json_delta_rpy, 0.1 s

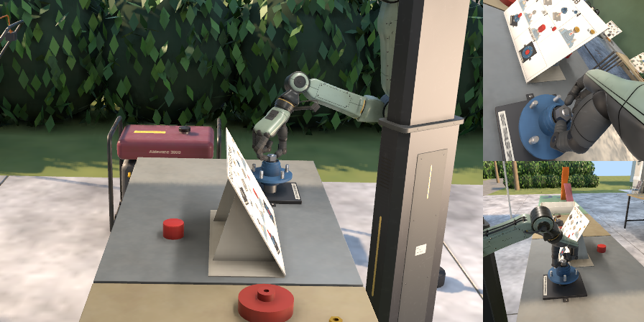R 169 354 119, 0 0 -100, -18 98 0, 21, tips 22 28 129, 23 84 130, 8 53 89, -13 48 79. Base. Camera -1548 1551 816, 80 -51 -32, -53 -85 3

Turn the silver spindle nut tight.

{"arm": {"rotation": {"roll": -0.2, "pitch": 0.3, "yaw": 0.0}, "grip": 0.19}}
